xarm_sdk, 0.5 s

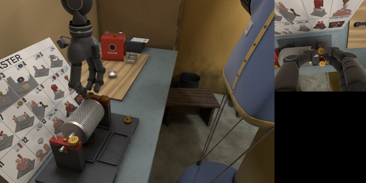R 659 185 959, 1 -1 -100, -24 -97 0, 21, tips 0 -23 177, 15 21 178, -15 21 178. Camera 420 673 1293, 13 -83 -55, -98 -18 3
arm.set_servo_cartesian([659.0, 185.0, 958.9, 179.7, -0.4, -14.0])
arm.set_gripper_position(116)
arm.move_thumb(0.0, -22.6, 177.0)
arm.move_index(15.2, 20.7, 177.7)
arm.move_middle(-15.2, 20.7, 178.3)

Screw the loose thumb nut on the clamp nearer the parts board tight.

arm.set_servo_cartesian([656.4, 184.4, 958.6, 179.7, -0.2, 45.6])
arm.set_gripper_position(115)
arm.move_thumb(0.0, -22.4, 176.9)
arm.move_index(15.2, 20.8, 177.7)
arm.move_middle(-15.2, 21.4, 177.8)
